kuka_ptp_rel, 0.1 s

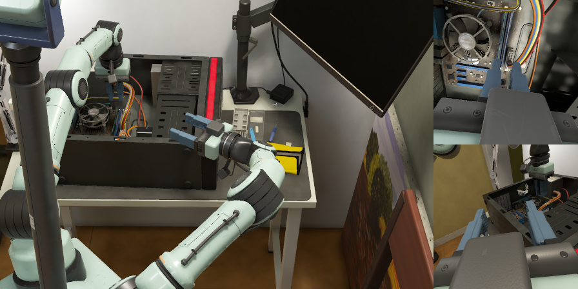R joints -1 59 23 78 57 66 -126, 428 176 283, -26 97 0, 97 26 0, 60. L joints 28 50 -6 38 -10 74 11, 481 528 157, 4 3 -100, 68 -74 0, 18. Torso joints 336. Camera -447 -811 1411, 53 52 -67, 71 -71 1

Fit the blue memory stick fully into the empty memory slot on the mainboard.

R: PTP_REL {A1 -0.05, A2 0.06, A3 -0.02, A4 -0.10, A5 -0.02, A6 0.00, A7 0.06}
L: PTP_REL {A1 -0.77, A2 -2.92, A3 -0.22, A4 3.56, A5 -0.26, A6 -0.58, A7 0.50}
L: GRIP(49.2)
